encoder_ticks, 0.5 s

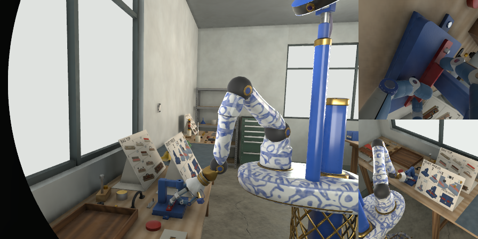R joints -53 51 -13 129 31 -37 15, 480 218 29, 69 4 -73, 73 0 69, 55, tips 0 12 124, 41 21 147, -43 23 147. Torso joints 583. Base. Camera 230 1152 485, 26 -96 -9, -96 -26 2
1448,2624,1895,3520,2402,1631,2221,55,0,12,124,41,21,147,-43,23,147,583,0,0,2048

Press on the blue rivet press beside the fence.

1449,2623,1895,3521,2400,1630,2222,70,0,13,126,49,27,147,-53,29,147,583,0,0,2048
